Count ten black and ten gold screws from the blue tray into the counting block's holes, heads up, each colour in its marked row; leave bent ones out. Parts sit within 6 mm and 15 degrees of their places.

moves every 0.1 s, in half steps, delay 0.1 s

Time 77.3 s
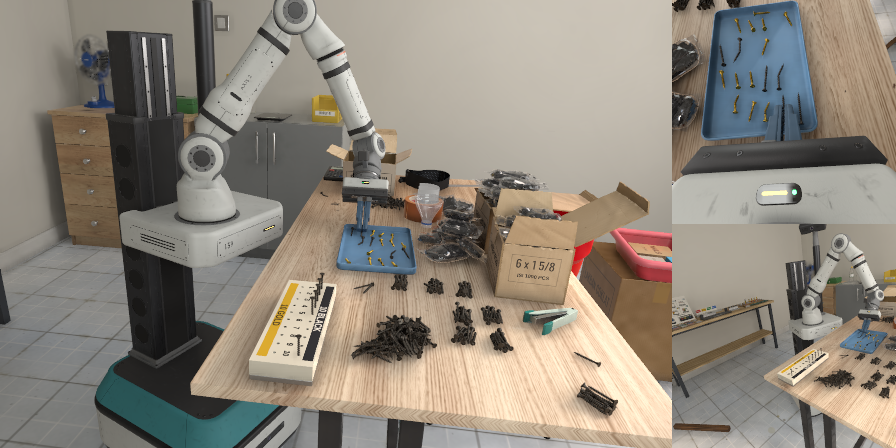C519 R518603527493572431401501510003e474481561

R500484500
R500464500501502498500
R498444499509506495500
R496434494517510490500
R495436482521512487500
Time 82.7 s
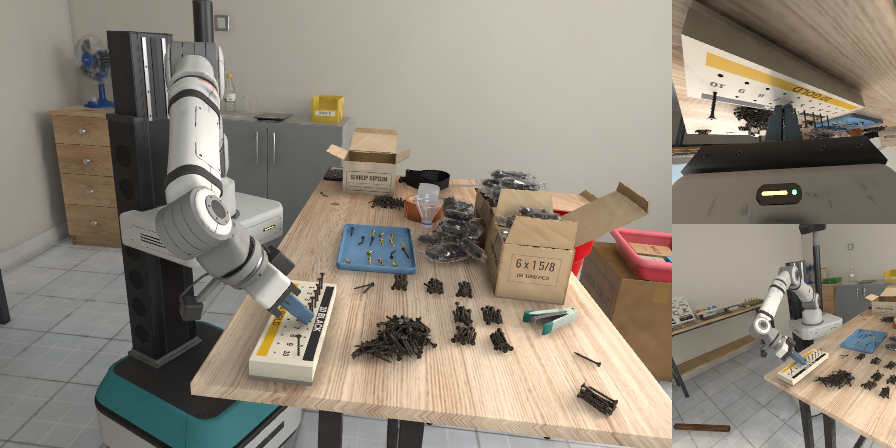C519 R493596411557574537447499585006e439513471

hold
R496490498497498501500
R490476493494496504500
R486462492488494508500
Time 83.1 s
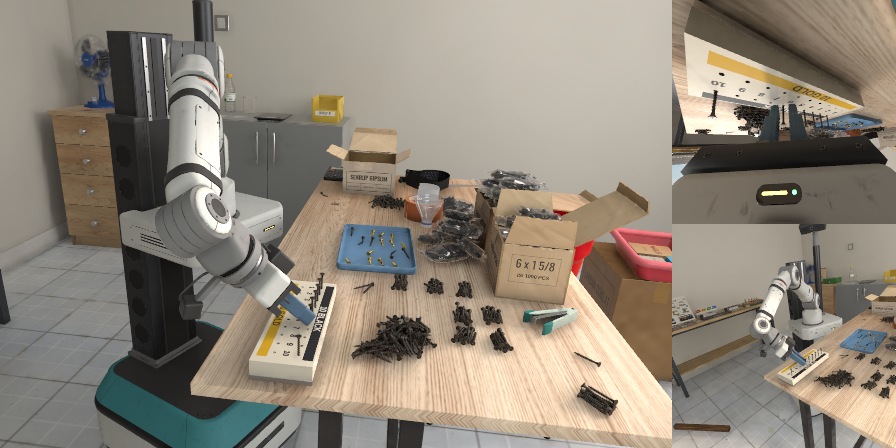C519 R493595411556574537446499584013e439513471

R483452495482490512500
R489454510478488516500
R497464531477488518500
R511482555475488517500
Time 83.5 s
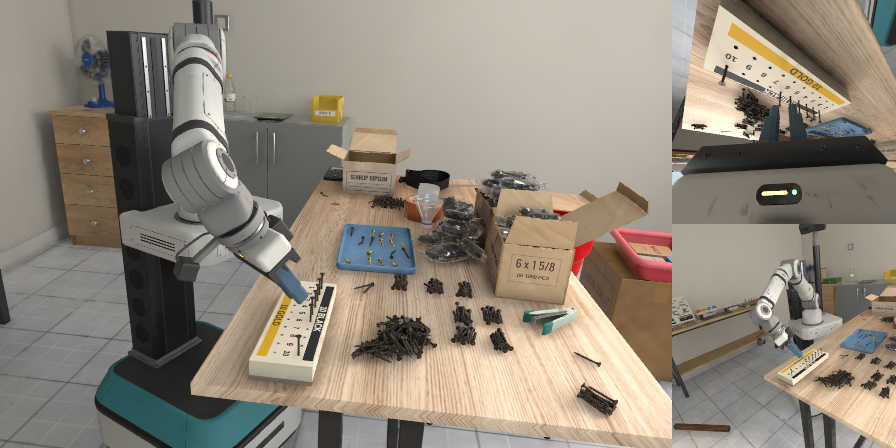C519 R490586412547583530440505580013e439505476

R522496575476488516500
R528504591476488516500
R532506597478488516500
R533506600478488516500
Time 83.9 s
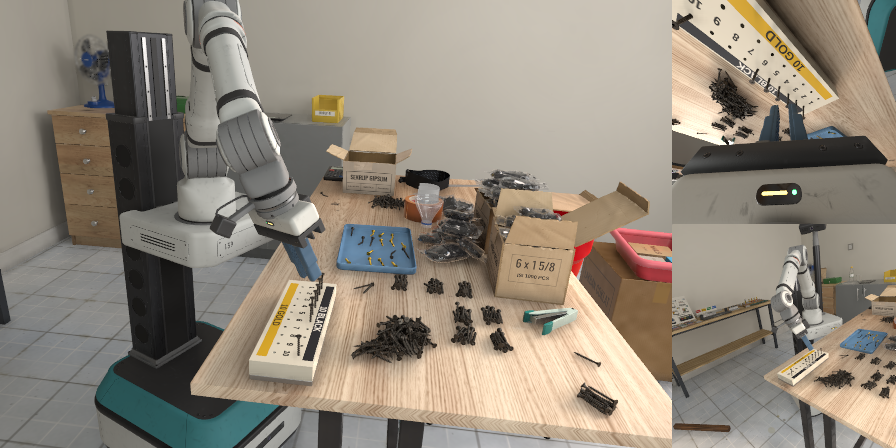C519 R494586428535592518433512573013e443491491

R533506600477488518500
R533506600475488517500
R533506600476488516500
R531508599478488516500
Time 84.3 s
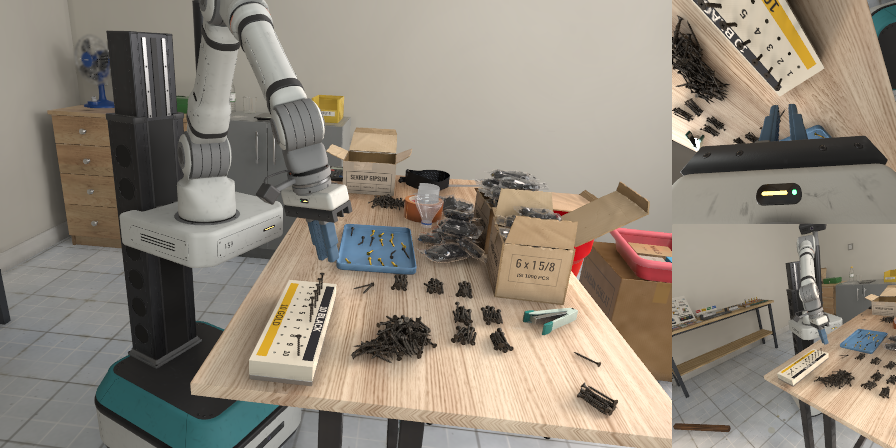C519 R501587448523597503425515564013e446480509

R531508599478488516500
R533508600477488518500
R533506600477488518500
R533506600478488516500
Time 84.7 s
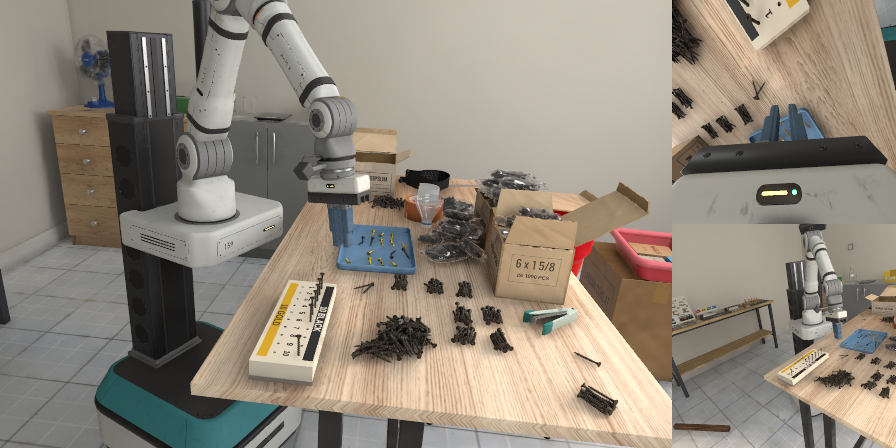C519 R507589469511599488418516555013e448474524

R533506600476488516500
R533508600476488516500
R533506600476488516500
R533506600478488516500
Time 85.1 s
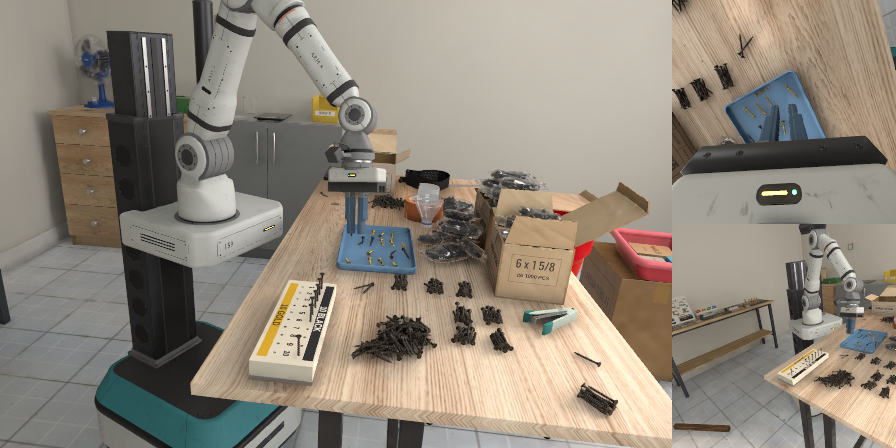C519 R514590490502596472412515544013e451472536

R533506600478488516500
R533508595476488516500
R531506590476488516500
R526506579478488516500
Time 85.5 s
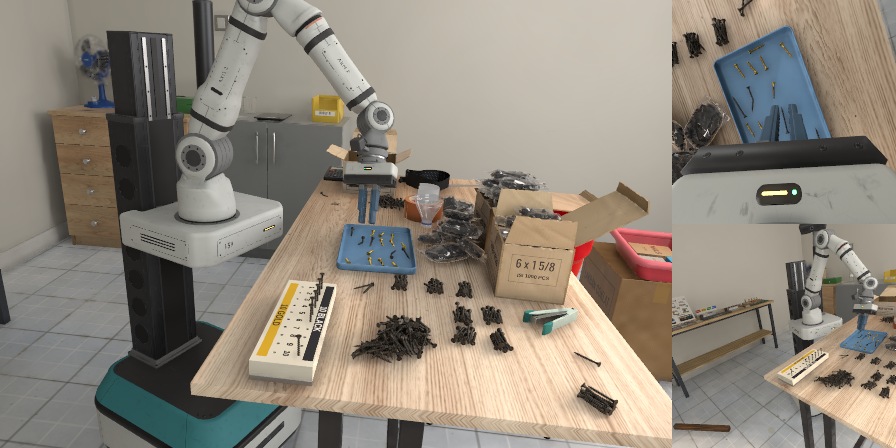C519 R520592510495589456407511534013e458473546

R522506564478488516500
R517510547478488516500
R511514531476488516500
R508516517478490515500
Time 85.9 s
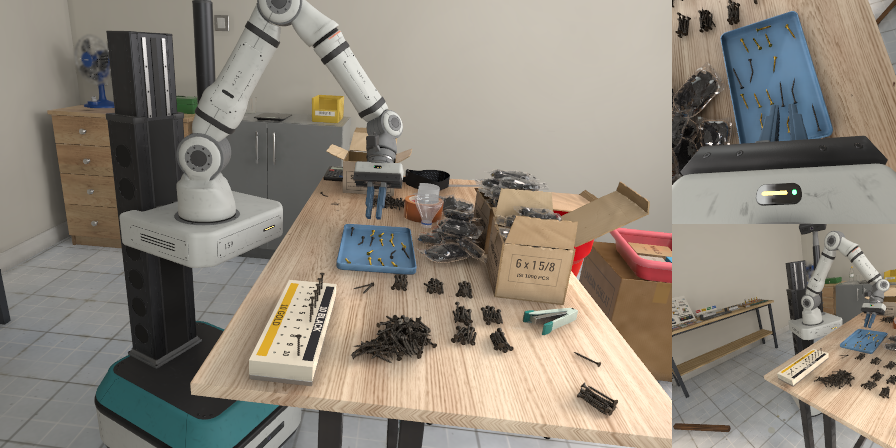C519 R524593522489580441403505524013e467477554

R503514508482492512500
R501510503490494507500
R500504500497496503500
hold
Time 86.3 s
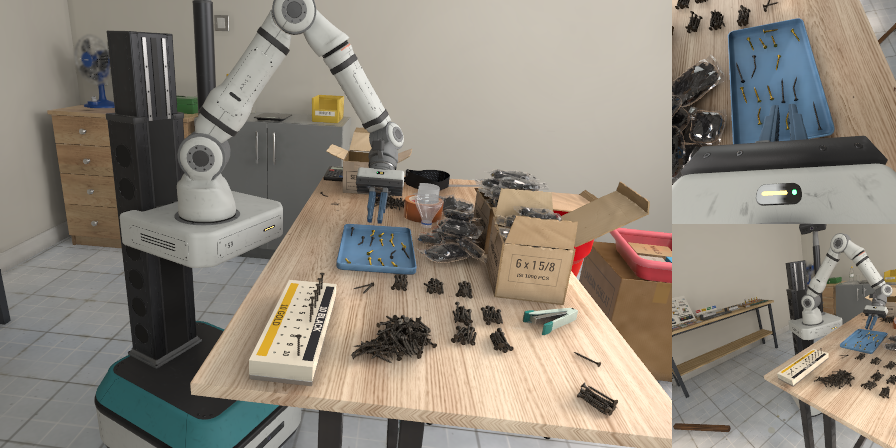C519 R525596523488572432402501518013e474481558

hold
R498502490
R495508476
R493514462
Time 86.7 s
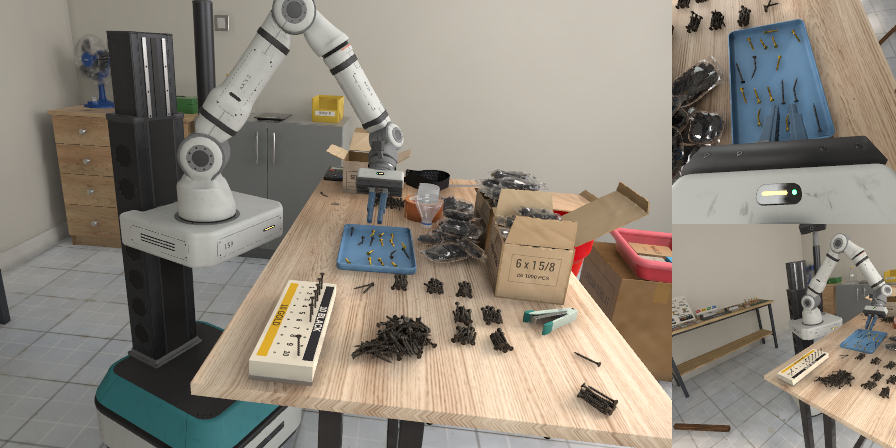C519 R525596522488572432402500518013e474481558

R491520455
R492522457
R495522463
R496518474498500499500
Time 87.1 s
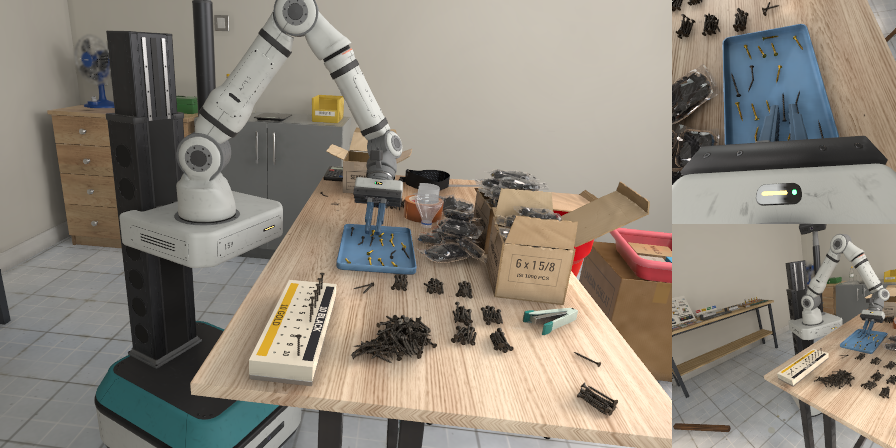C519 R523600514488572432402500518013e476482554

R496514485
R498508495
hold
hold
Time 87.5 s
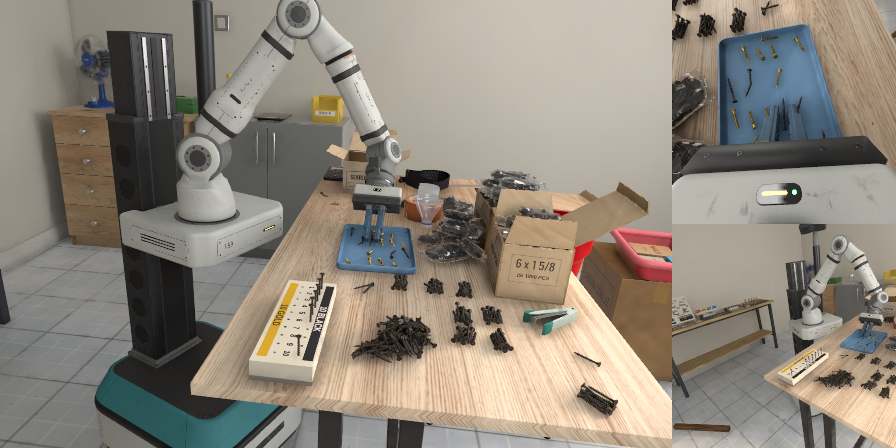C519 R523603511488572431402501518013e478484552

R500500500500500500488
hold
hold
hold
hold
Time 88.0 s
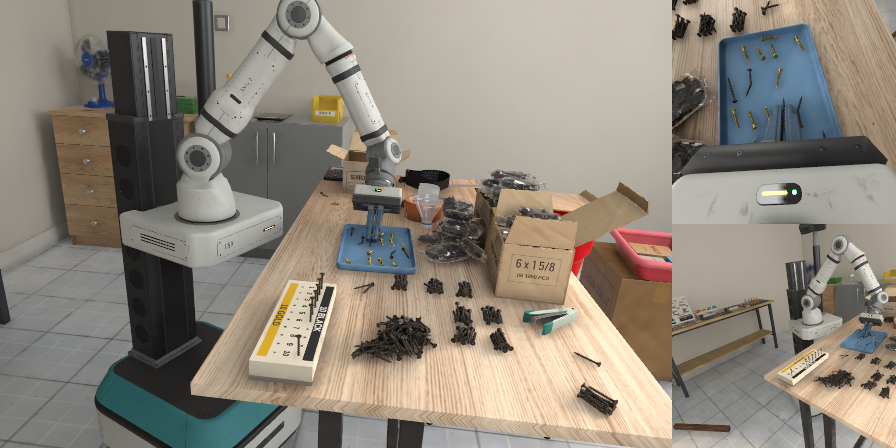C519 R523603511488572431402501518003e478484552

hold
R499482502503502497500
R498464499509506495500
R496446494517508490500
R494440484523512486500
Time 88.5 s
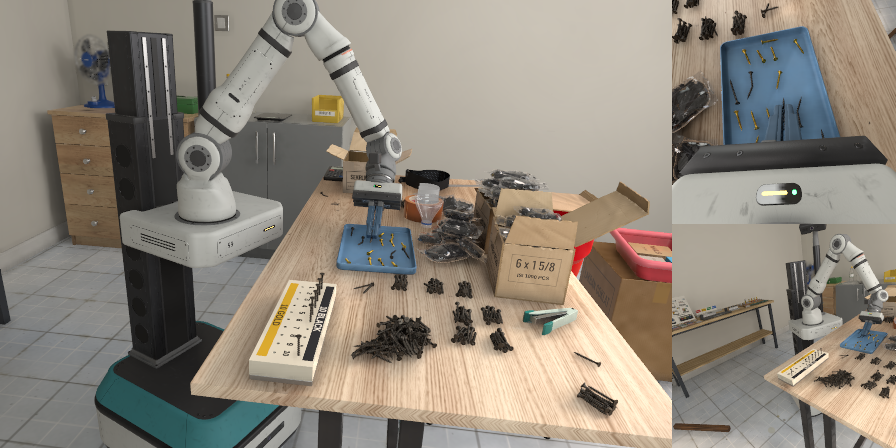C519 R523599511488574433402502520003e475481552

R487444466525514483500
R482456446525514483500
R477472427525512483500
R473484412525512483500
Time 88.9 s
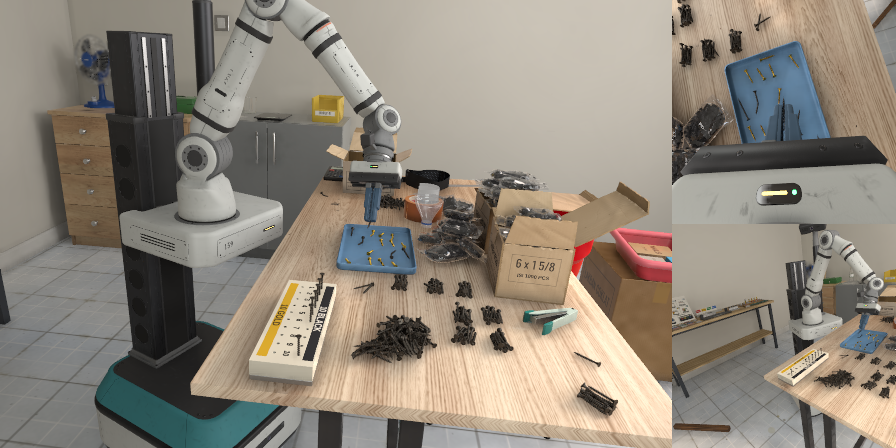C519 R521589504491585448405508529003e461474547

R468492403525512483500
R470494399525514483500
R470492399525514483500
R470494399525512483500
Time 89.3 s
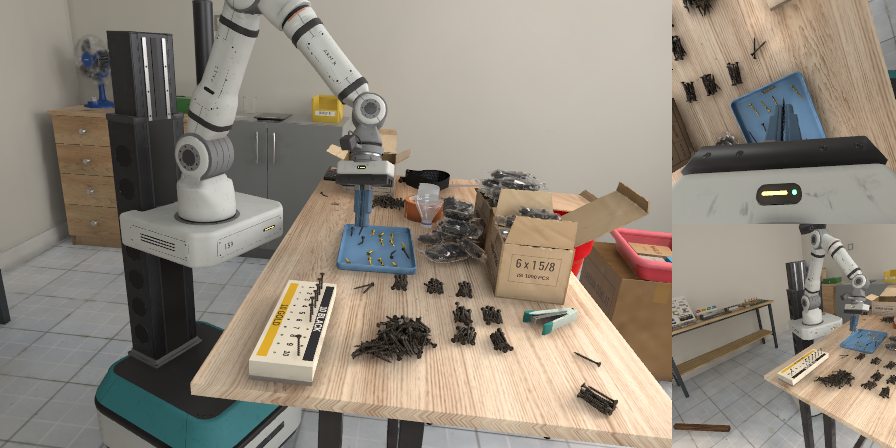C519 R515586485499594465409513540003e452472538

R470494399525512483500
R470494399525512483500
R471494402525512483500
R471494402525512483500
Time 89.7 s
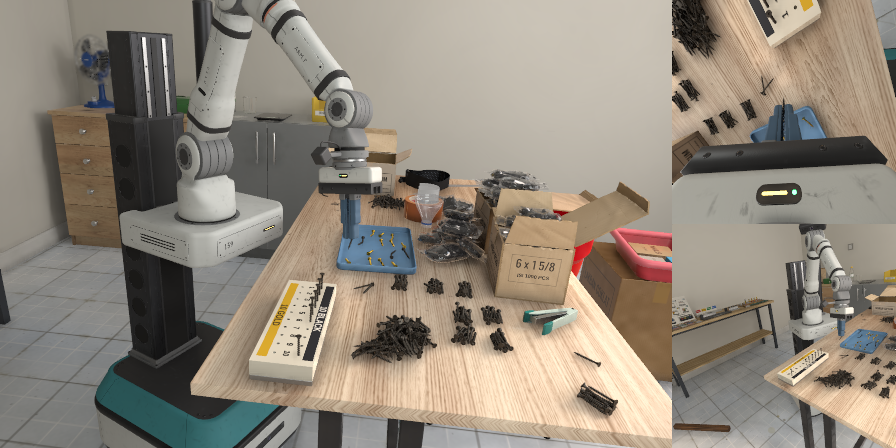C519 R509585464508598483415516551003e449474526

R471494402525512483500
R470494399525512483500
R470492399525514483500
R471494402525514483500
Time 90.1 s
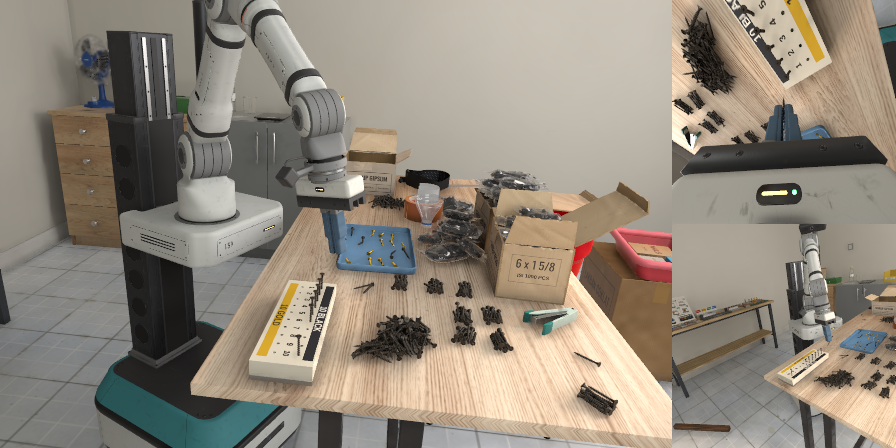C519 R503584444519598499422515561003e448479511

R471494402525514483500
R470494404525512483500
R472494409526512481500
R475498417523514482500
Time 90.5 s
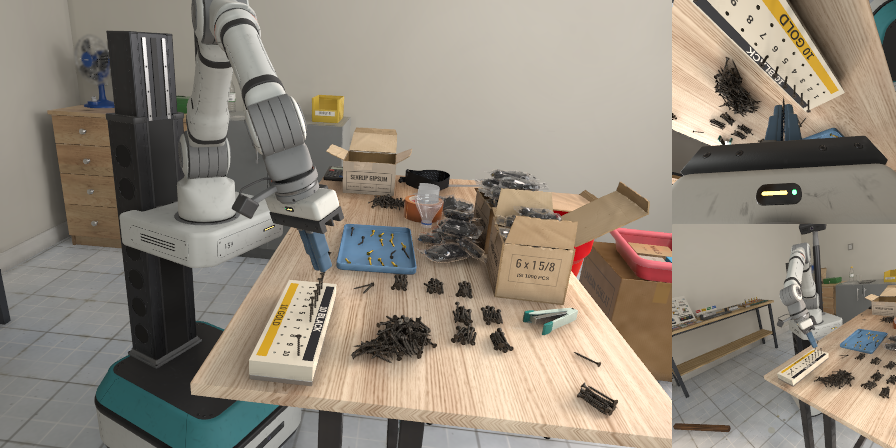C519 R497582423531594515431512571003e445490493

R480504432523514482500
R484514447525514483500
R489528465525512483500
R494536480525512483500
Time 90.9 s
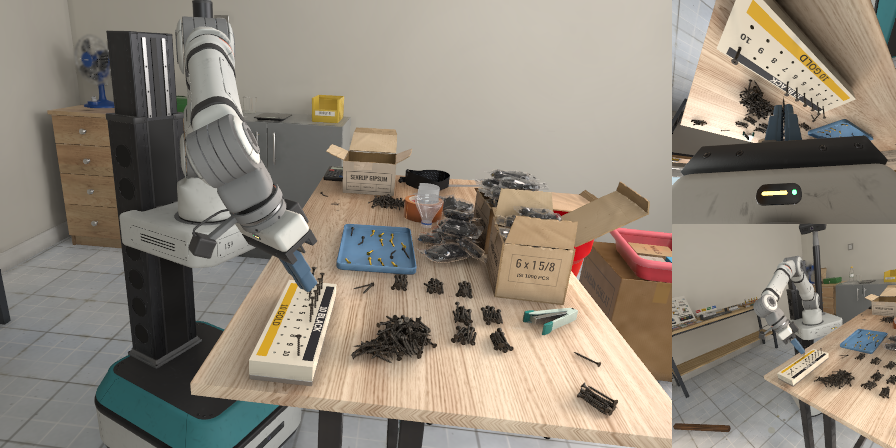C519 R493583409545585527439507579003e442505477

R499532493522510485500
R499524497516508489500
R500514500508506492500
hold
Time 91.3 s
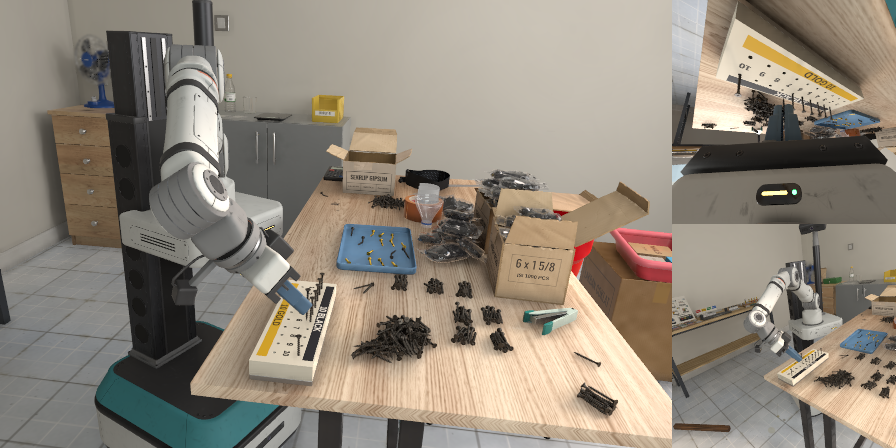C519 R492590406555575536445500584003e439515470

R500500500500500500500
hold
hold
R502502501502500501500
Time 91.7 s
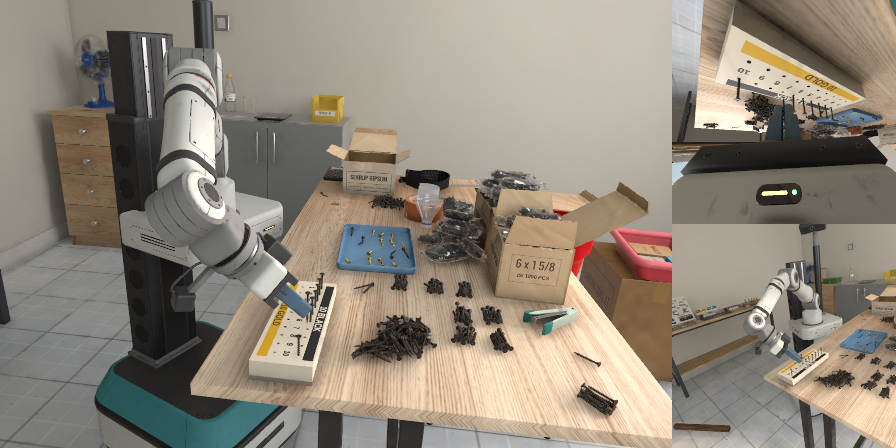C519 R492590406556574536446500584003e439515469

R502504501
R502510501
R500510500
R500512500
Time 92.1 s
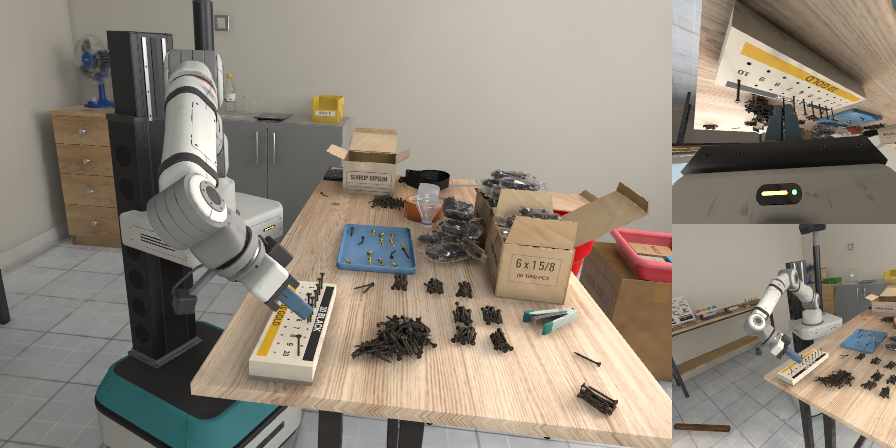C519 R493591406556574537446499584003e439516469

R500514500
R500516500
R500514500
R500512500
